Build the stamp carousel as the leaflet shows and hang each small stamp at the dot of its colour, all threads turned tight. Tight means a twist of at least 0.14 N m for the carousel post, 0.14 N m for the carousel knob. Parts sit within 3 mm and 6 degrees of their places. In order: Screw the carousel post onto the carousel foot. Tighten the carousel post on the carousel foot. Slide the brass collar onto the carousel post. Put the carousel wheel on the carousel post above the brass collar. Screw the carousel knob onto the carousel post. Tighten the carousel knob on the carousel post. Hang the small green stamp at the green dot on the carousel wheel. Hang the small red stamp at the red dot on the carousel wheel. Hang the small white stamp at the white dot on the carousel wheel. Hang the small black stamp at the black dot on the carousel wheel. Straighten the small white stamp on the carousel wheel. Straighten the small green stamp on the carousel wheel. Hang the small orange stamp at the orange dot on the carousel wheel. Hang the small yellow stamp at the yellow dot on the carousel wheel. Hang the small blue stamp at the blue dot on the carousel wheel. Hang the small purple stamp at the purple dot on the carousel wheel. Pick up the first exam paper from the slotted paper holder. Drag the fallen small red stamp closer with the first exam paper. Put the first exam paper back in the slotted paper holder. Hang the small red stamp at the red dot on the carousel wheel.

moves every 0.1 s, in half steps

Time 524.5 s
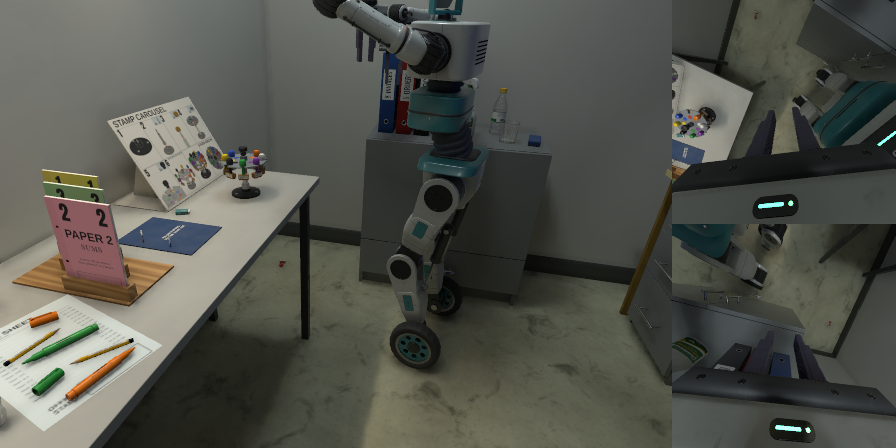C527 R555569713500600500401500512038e614509762 L521540641500600500593500536032e492494576

B500500560
R498500499 B500500567
L501500498 B500500572
B500500574
B500500572
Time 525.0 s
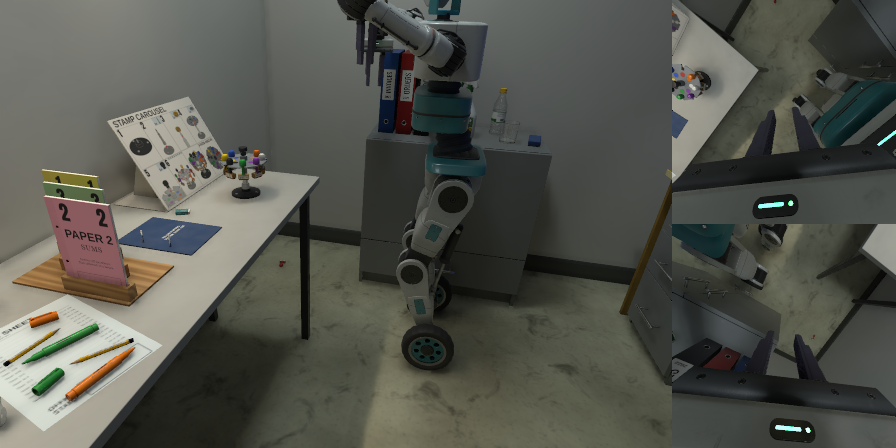C527 R533569698500600500401500485038e579509761 L520540619500600501580500560032e508494550

L500500500 B500500567
B500500561
B500500552
B500500540
B500500527
